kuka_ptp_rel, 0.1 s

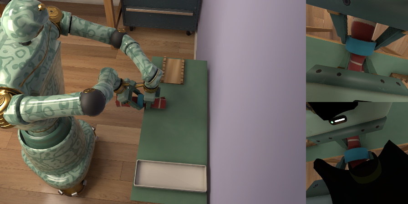R joints 116 -3 -122 103 -151 82 -84, 532 45 26, 64 3 -77, 4 -100 0, 65. L joints 85 10 -71 70 113 -123 -79, 576 48 17, -8 0 -100, -3 100 0, 36. Torso joints 204. Base. Camera 688 -717 1133, -7 57 -82, 99 12 0

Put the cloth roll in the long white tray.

R: GRIP(54.9)
L: GRIP(34.9)
